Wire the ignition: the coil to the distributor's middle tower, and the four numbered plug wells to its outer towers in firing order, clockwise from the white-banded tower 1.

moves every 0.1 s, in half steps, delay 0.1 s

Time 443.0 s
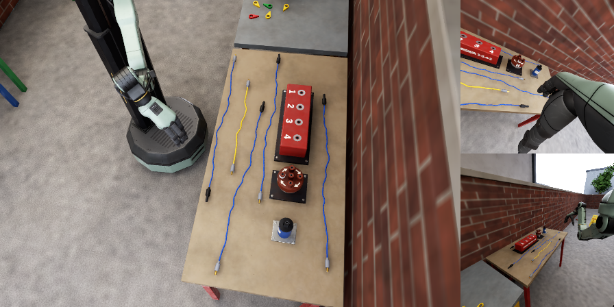C561 R424785438500600500580500440115t519487648i527625649m505626650r484626645e385793507

hold
Rm500498500
Ri497500500m500477498r500488501
Ri495500500m501448482r500451492
Ri493500499m502435455r502430465
Rm502452449r503439437
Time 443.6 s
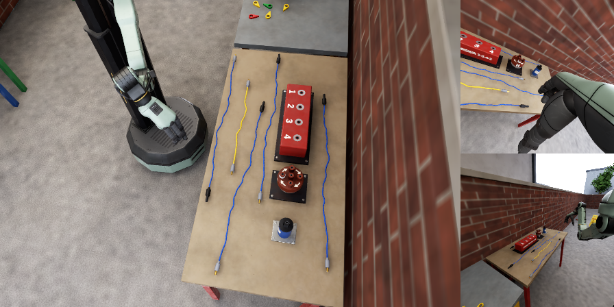C561 R424785438500600500580500440107t519487648i525625649m505600647r484609646e385793507

Rm502479463r504471444
hold
Rm501498492r500500491
Ri499500500m500499494
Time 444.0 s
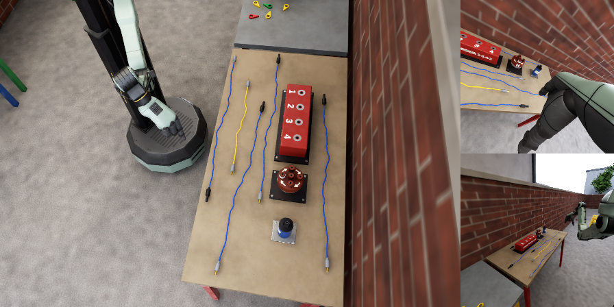C561 R424785438500600500580500440081t520487647i520621650m508553595r487549581e385793507

R503494492495502497500t500503501i500497500
R509486478489504494500t500507501i500494500r500500499
R509480480487502492500t500510501i500491500
R505474491487500494500t500511501i500491500
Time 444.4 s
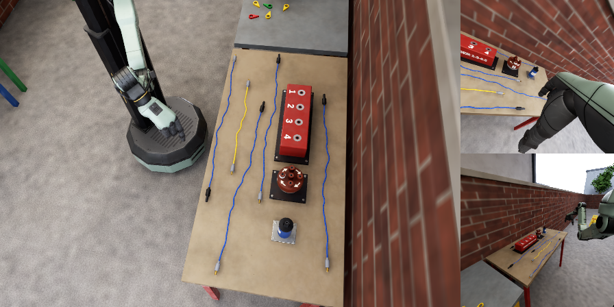C561 R425783435503600495579494438073t520492649i520615650m508552590r487549580e385793507

R500474500485500494500t500510500i500490500
R498478502478500491500t500511500i500489498
R499482504476500491500t500510500i500489492
R499480506479500493500t500508497i501490486
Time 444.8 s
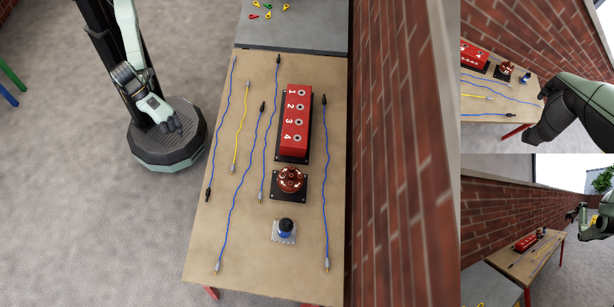C561 R426778434508598484578484440055t520504649i520604650m508552589r487549580e384795508

R501480506485500494500t500509491i502491483
R500482502491500495500t501510485i502491488
R500488500496500499500t502510483i502491494
R498494500t502509488i502490499
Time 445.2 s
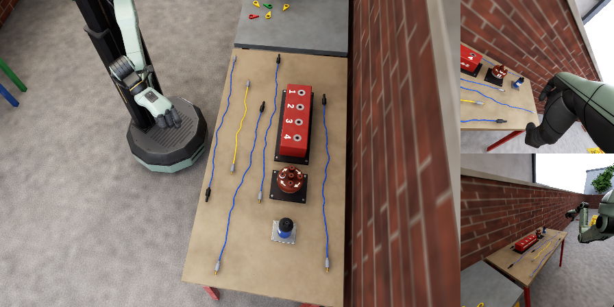C561 R426773435512595471577473442033t521518638i522588631m508552589r487549580e383798510

R500496502500500500500t501509494i501495500
Rt500510498i500496500
Rt499501500i500496498
Rt501510497i502486494m500500497r500500497
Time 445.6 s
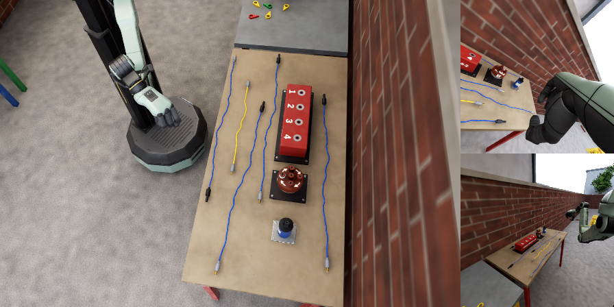C561 R426772435512595471577472442018t522529629i523581631m508552589r487549580e383798510

Rt500495499i500500501m500501500r500499500
Rt500499500i499504502m500500501r500500501
R500500500t500499501 B500500498
Rt501507499i501495498m500500499r500500499 B500500491
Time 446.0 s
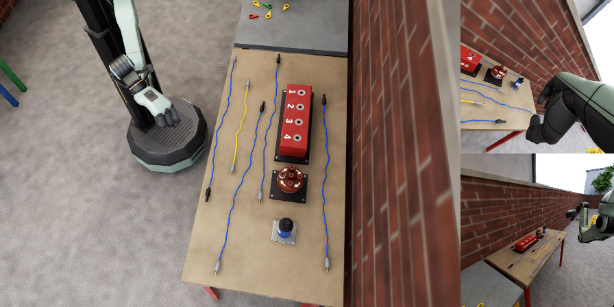C561 R426772435512595471577472442018t522528628i523579630m508552589r487548579e383798510

Rt502517494i503483492m500500496r500500496 B500500482
Rt500501500i500501500m500500501r499500500 B500500474
R496500499m500500502r500500502 B500500466
B500500458
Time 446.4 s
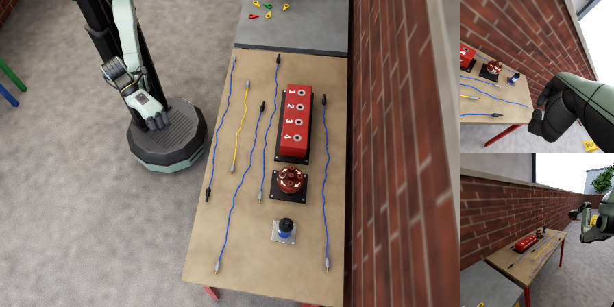C561 R418772432511595471574473439001t523540625i525569626m508552587r487548577e379798509

B500500452
R498500500 B500500447
B500500442
R498500500 B500500438
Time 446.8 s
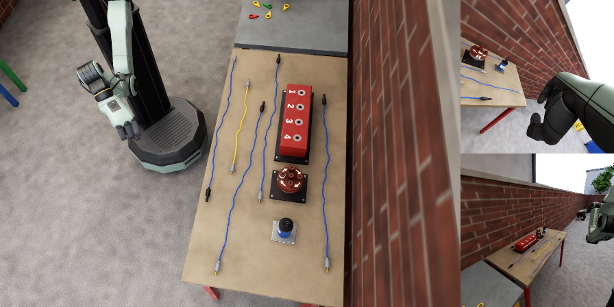C561 R388773423506595469563473427014t522533628i523580630m508552590r487548580e365798506

B500500436
B500500435
B500500435
B500500436
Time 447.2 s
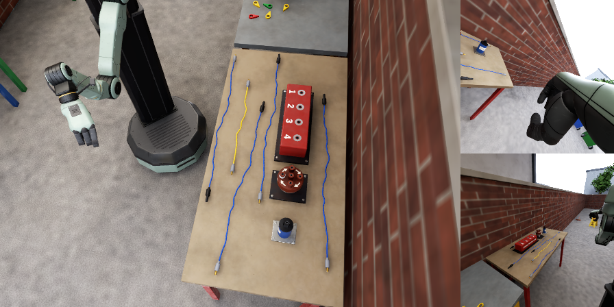C561 R352773419500595469548473416014t522533628i523580630m508552590r487548580e346798505

B500500438
B500500442
B500500447
B500500452
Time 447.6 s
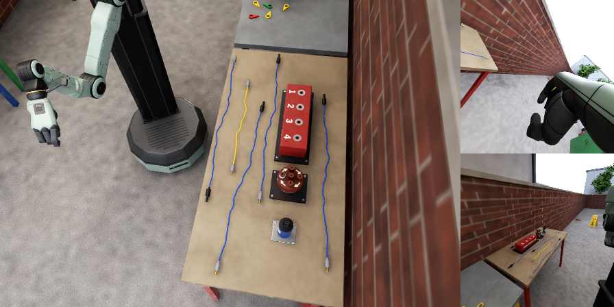C561 R318773422494595469531472409015t522533628i523580630m508552590r487548580e328798508

B500500458
R502500500 B500500465
B500500472
B500500481
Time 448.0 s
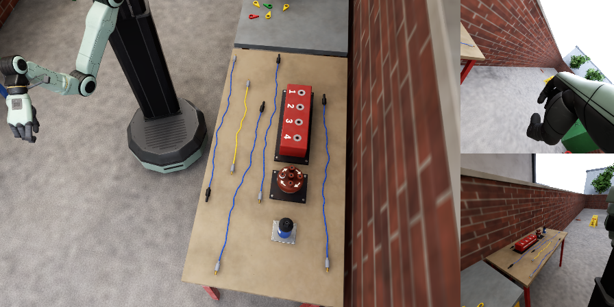C561 R297773428490595470520472406015t522533628i523580630m508552590r487548580e316798512

R504500499 B500500490
B501500497
B505500502
B511500505
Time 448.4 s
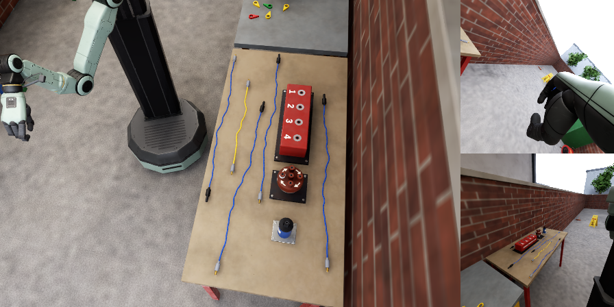C561 R292773429490595470517472405015t522533628i523580630m508552590r487548580e312798513

B518500507
B524500509
B530500512
B535501514
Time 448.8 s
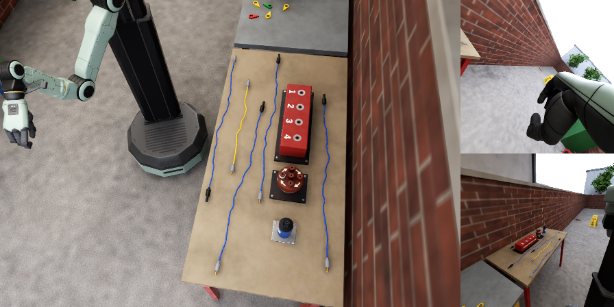C561 R298773419490595470519472406015t522533628i523580630m508552590r487548580e315798506

R502500498 B540501516
B545501516
R502500498 B549501517
B553501519
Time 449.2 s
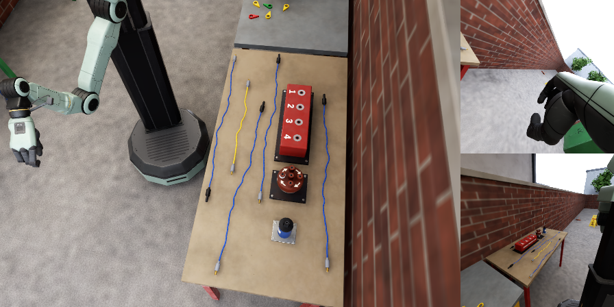C561 R309772402491595470523472407015t522533628i523580630m508552590r487548580e324798487

B556501520
R504500499 B559501522
B561501523
B563501523
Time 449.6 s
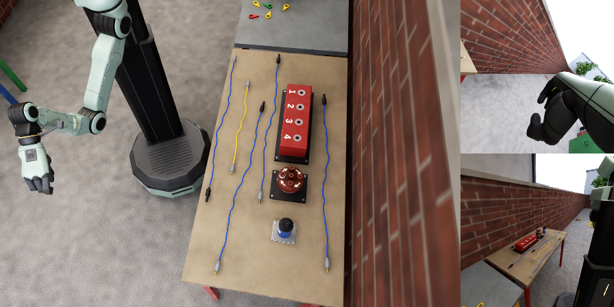C561 R329772372494595469530472409015t522533628i523580630m508552590r487548580e336798461

B564502524
B565502525
B564501523
B563501521
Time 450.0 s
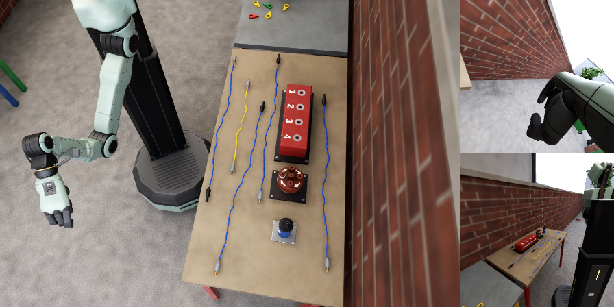C561 R353773343496595469537473411015t522533628i523580630m508552590r487548580e353798433

B561501523
B559502523
B557501522
B554501518
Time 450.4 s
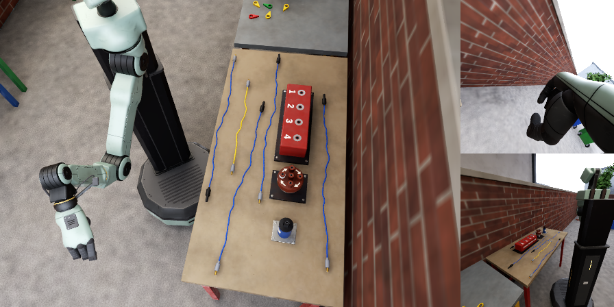C561 R377773317498595469543473414015t522533628i523580630m508552590r487548580e370798407

R498500500 B550501518
R496498503 B545501518
B540501515
B536501512
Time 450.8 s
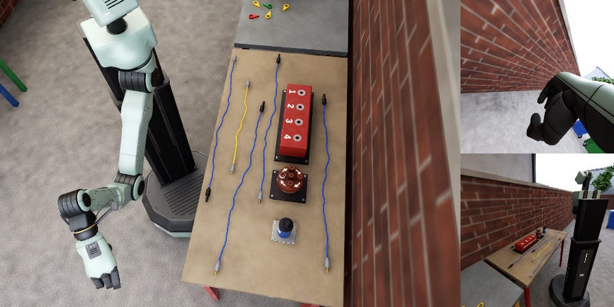C561 R394773300500595469547473416015t522533628i523580630m508552590r487548580e386798386

B531501510
B525501508
B518500506
B512500504
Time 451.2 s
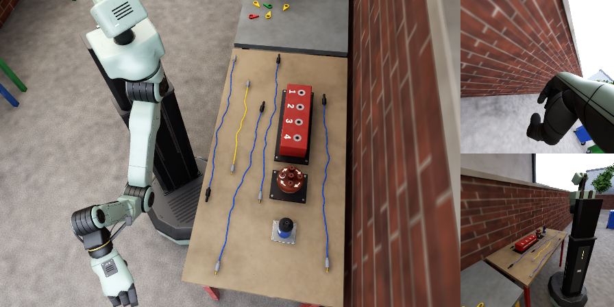C561 R409773287501595469550473418015t522533628i523580630m508552590r487548580e396798374

B506500503
hold
hold
B502500500
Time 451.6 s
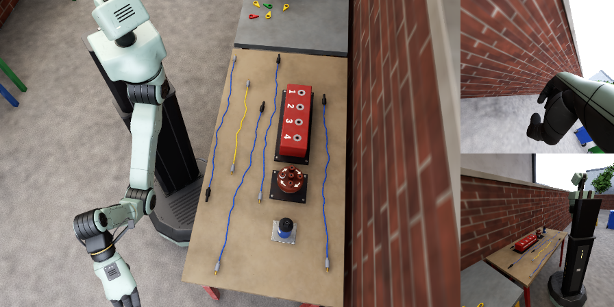C561 R410772285501595469551473418015t522533628i523580630m508552590r487548580e398798371

B509500500
B520500500
B526500499
B522500498
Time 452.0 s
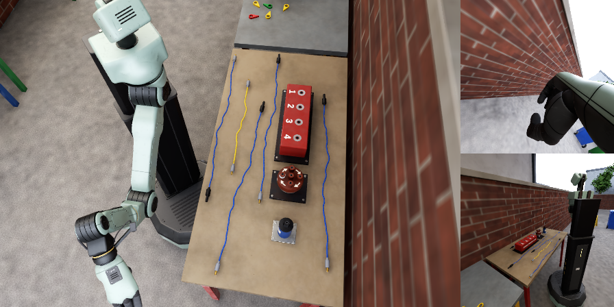C561 R413772281501595468551472419015t522533628i523580630m508552590r487548580e401798367

hold
hold
hold
hold
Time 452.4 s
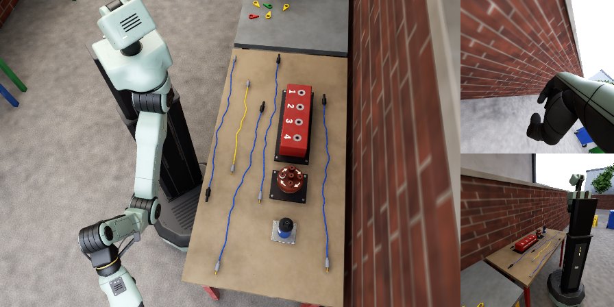C561 R415772277501595469550473418015t522533628i523580630m508552590r487548580e403798362

hold
hold
hold
hold
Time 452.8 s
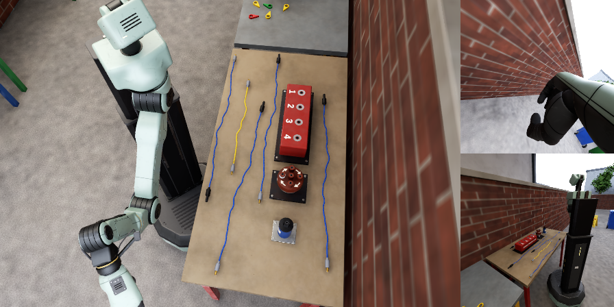C561 R416773276501595469551473418015t522533628i523580630m508552590r487548580e403798363

hold
hold
R523506503
R544512512500498500500
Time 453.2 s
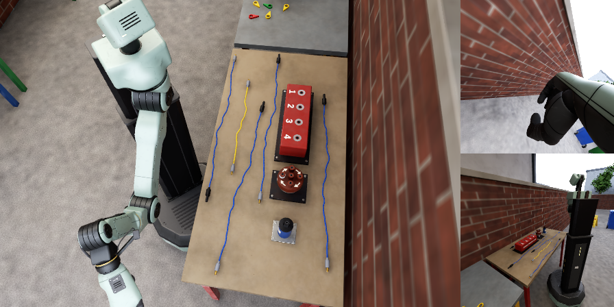C561 R416773277501595469550472418015t522533628i523580630m508552590r487548580e403798363

R566520521499494504500
R580526525497490507500
R591534525497486507500
R593540525497486507500
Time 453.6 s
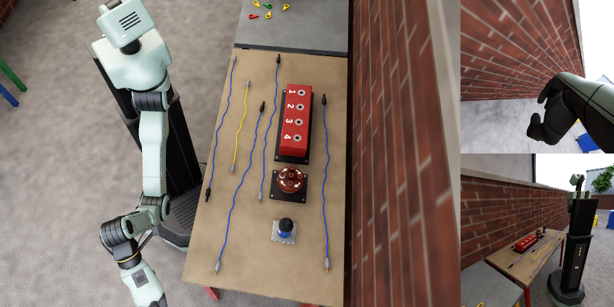C561 R428777281500595467555473421015t522533628i523580630m508552590r487548580e411803366

R593542527497486507500
R593542527497486507500
R593542527497486507500
R593542527497486507500
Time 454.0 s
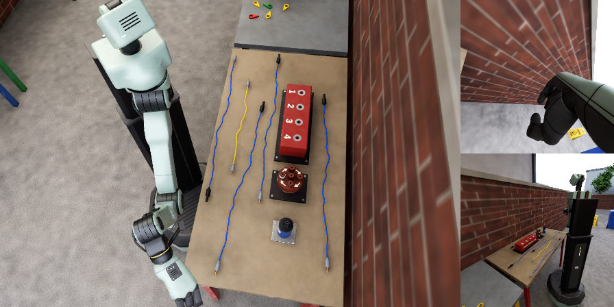C561 R451787287498594465565474429015t522533628i523580630m508552590r487548580e423810372

R593542527499488506500
R593544527499488504500
R591544525497486505500
R591542525497486507500
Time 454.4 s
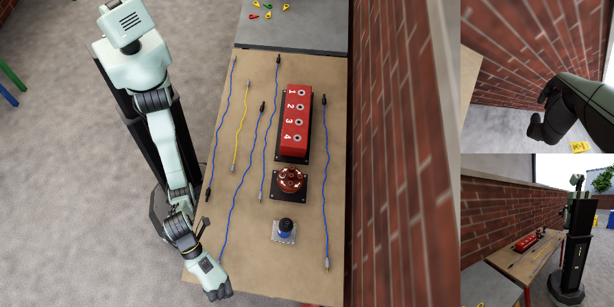C561 R472796293497593463573476436015t522533628i523580630m508552590r487548580e433816380

R591544527497486507500
R593544527497486505500
R593546527497486505500
R591544527497488507500
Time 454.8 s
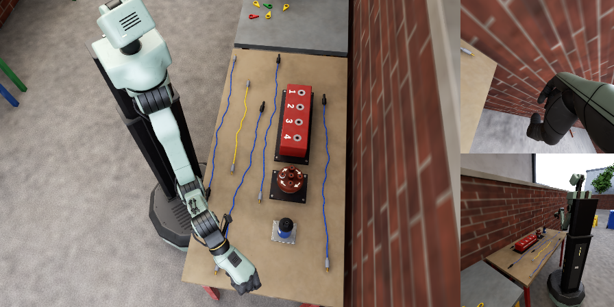C561 R490805298497592461580479443015t522533628i523580630m508552590r487548580e441819388

R589544525497488507500
R591546525497486505500
R591546527497486505500
R589546527497486505500
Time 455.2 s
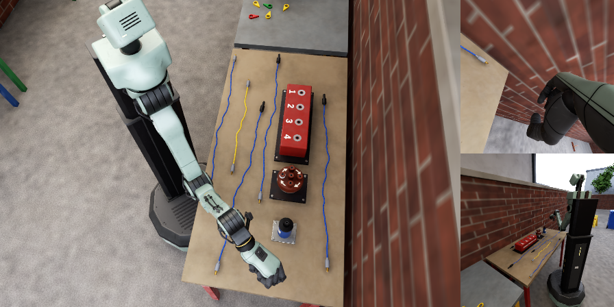C561 R512816304496591458586482453015t522533628i523580630m508552590r487548580e448821394

R589546525497486505500
R589546525497486505500
R591546525497486505500
R589548525497486507500
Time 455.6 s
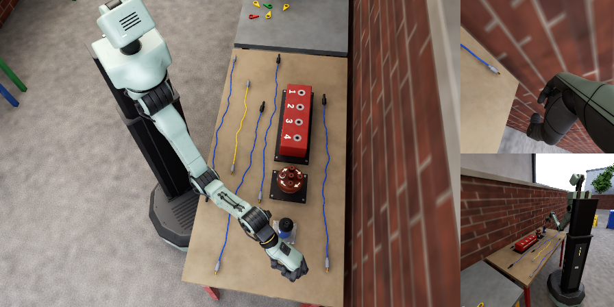C561 R532827310496590456592486462015t522533628i523580630m508552590r487548580e455820398

R589548525497486507500
R589548525497486505500
R586550524495486505500
R586550524495486505500
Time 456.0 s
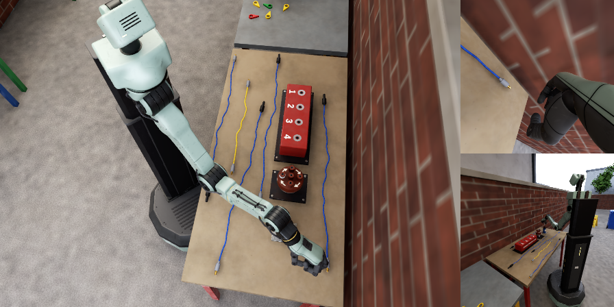C561 R552838316496588453596490472015t522533628i523580630m508552590r487548580e463818400

R586552524497486505500
R584554524499486504500
R574552521499488504500
R561546515496490503500
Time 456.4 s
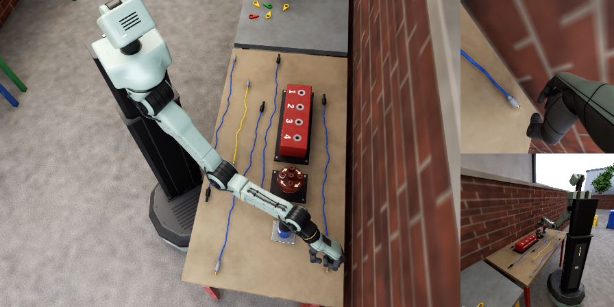C561 R571850321496587451598495482015t522533628i523580630m508552590r487548580e473812401

R540536510
R523526505
R510514501
R502506498
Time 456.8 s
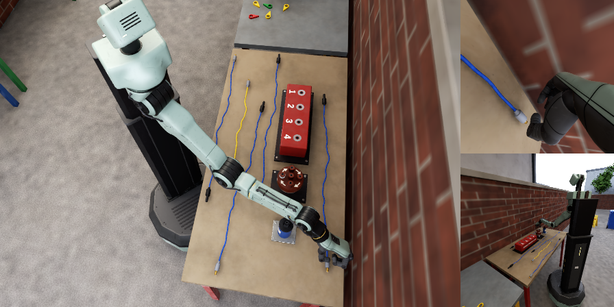C561 R579857323496586450599496486015t522533628i523580630m508552590r487548580e479807401

R500502498
hold
hold
hold
R488512502494498501500
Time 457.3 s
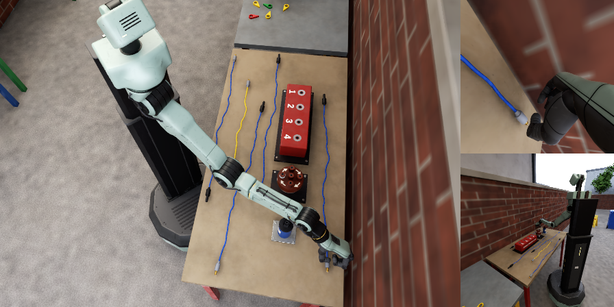C561 R579858323497586450599495486015t522533628i523580630m508552590r487548580e479806401

R481528505486496502500
R481542505486496502500
R484544504490496501500
R490536503494498501500
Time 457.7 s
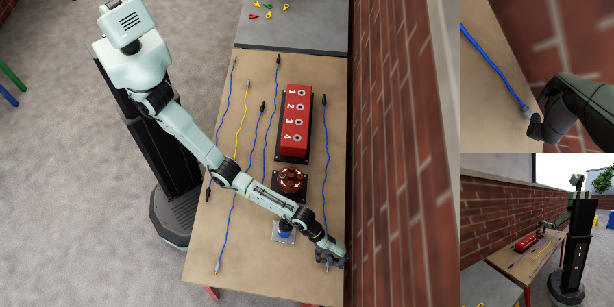C561 R576863323497582443599495488015t522533628i523580630m508552590r487548580e476811403

R498522500
R500510500
hold
hold
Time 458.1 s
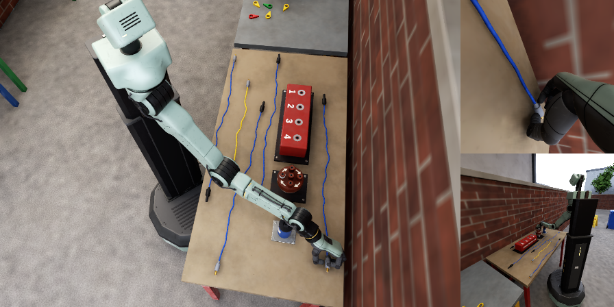C561 R575868324497581441599495489015t522533628i523580630m508552590r487548580e475812404

Rt500503500i500497500
Rt500505500i500495500
hold
Ri500495500
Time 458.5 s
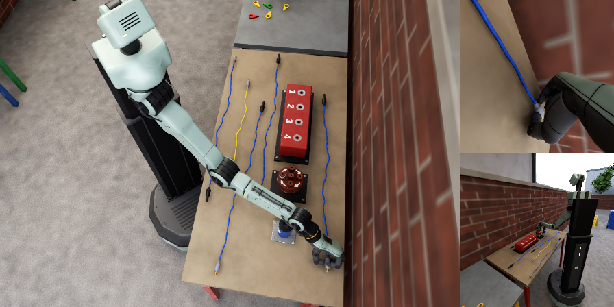C561 R575868324497581441599495489010t522536628i523577630m508552590r487548580e475812404

Ri500495500
Rt500501500
Rt500498500i500499500
Rt501508496i502491495m500500498r500500498
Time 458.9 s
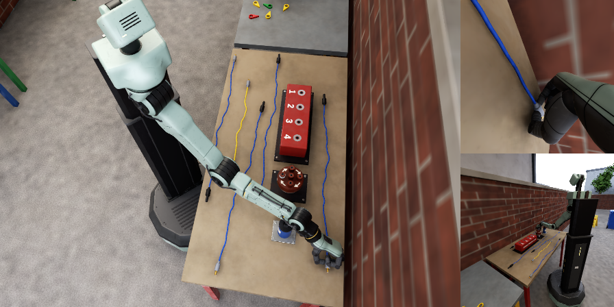C561 R575868324498581441599495489006t522537629i524573631m508552590r487548580e475812404

Rt503519490i504482489m500499496r500500496
Rt504528484i506475483
R500492500t503523488i504479487m500500496r500500496
R500482500t502521490i504480489m500500496r500500497
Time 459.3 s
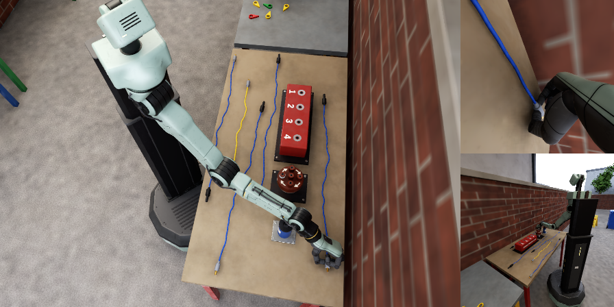C561 R575868324497581441599495489004t522539628i524571630m508552586r487548577e475812404

R499466504t502516492i503484491m500500496r500500497
R496448513502502498500t502514493i502486492m500500496r500500497
R492436525509504495500m500500496r500501497
R488430540521508489500t502516492i503484491m500500496r500501497
